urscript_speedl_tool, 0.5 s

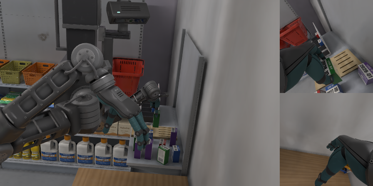R -14 389 641, 1 100 0, 90 -1 -45, 96, tips 15 -12 123, 21 106 124, 4 106 125, -13 107 122. L 156 758 1539, 13 99 -1, -7 0 -100, 33, tips 15 -12 124, 15 -76 125, 6 -44 63, -10 -42 56. Base. Camera 953, 3 38 92, 100 -7 0

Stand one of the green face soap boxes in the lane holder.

speedl(in_tool([0.000, 0.000, 0.000, 0.00, 0.00, 0.00]), a=5) # right
rq_move(0) # right
set_thumb([0.000, 0.000, 0.000]) # right
set_index([0.000, 0.000, 0.000]) # right
set_middle([0.000, 0.000, 0.000]) # right
set_ring([0.000, 0.000, 0.000]) # right
speedl(in_tool([-0.053, -0.233, 0.016, 0.00, 0.01, -0.03]), a=5) # left
rq_move(206) # left
set_thumb([0.000, 0.000, 0.000]) # left
set_index([0.000, 0.000, 0.000]) # left
set_middle([0.000, 0.000, 0.000]) # left
set_ring([0.000, 0.000, 0.000]) # left
set_base([0.000, 0.000, 0.000])
